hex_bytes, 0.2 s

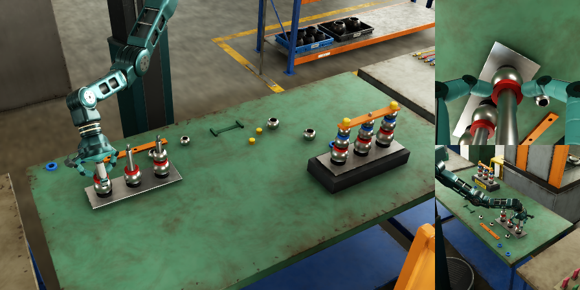R -351 910 1007, 0 100 0, -43 0 90, 42, tips 0 -30 135, 25 15 136, -25 14 136. Base. Camera 1806, 0 62 79, 100 0 0

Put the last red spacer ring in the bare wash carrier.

800800800800800800A438007E581B81E8108157DB80F814800800800
